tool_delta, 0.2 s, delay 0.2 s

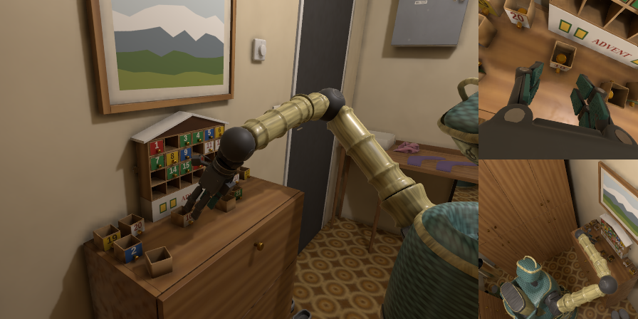R -97 388 743, -43 86 26, 52 0 86, 62. Camera 468, 1 32 95, 100 -3 0

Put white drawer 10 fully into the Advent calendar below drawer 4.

R498499526499500501500
